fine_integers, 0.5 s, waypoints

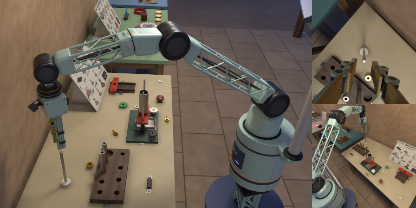R 1034 69 264, -1 -1 -100, 33 -94 0, 38. Base. Camera 932 1166 1185, -22 -79 -57, -97 24 4
103379,6863,26360,30911,5316,-141,3777,0,0,0

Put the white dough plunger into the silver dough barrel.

103436,6818,19157,30932,5319,-52,3779,5,11,-1
